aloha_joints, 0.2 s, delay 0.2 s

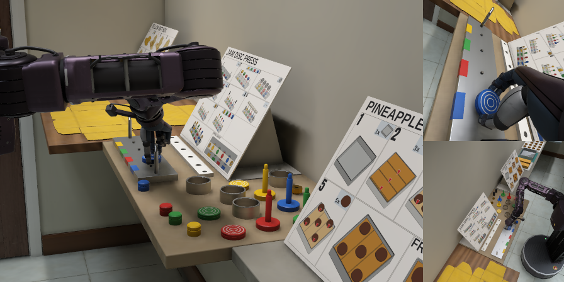R joints 96 43 -112 120 50 -51 64, 476 -59 44, 0 0 -100, 87 50 0, 40, tips 12 13 104, 20 66 105, 5 66 105, -8 36 47, -18 35 42. Torso joints 575. Base. Camera -443 -1050 463, 73 63 -27, 66 -75 1
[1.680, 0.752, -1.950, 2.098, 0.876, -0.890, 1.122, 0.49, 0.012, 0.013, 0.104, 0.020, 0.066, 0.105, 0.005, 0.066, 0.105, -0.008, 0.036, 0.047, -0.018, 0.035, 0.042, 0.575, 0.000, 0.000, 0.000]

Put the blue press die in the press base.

[1.651, 0.753, -1.953, 2.098, 0.839, -0.887, 1.136, 0.31, 0.014, 0.036, 0.099, 0.019, 0.054, 0.103, 0.005, 0.054, 0.102, -0.008, 0.036, 0.047, -0.018, 0.034, 0.043, 0.575, 0.000, 0.000, 0.000]
